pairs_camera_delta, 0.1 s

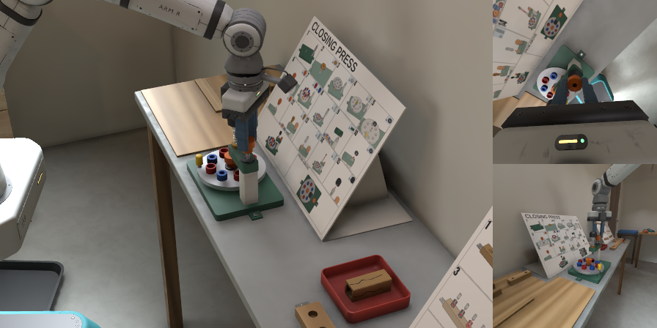R 1 -46 1560, 2 83 56, -42 51 -75, 27. Camera 991, -2 -83 -56

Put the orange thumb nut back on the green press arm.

position x=+1 y=+6 z=+5 grip=-27
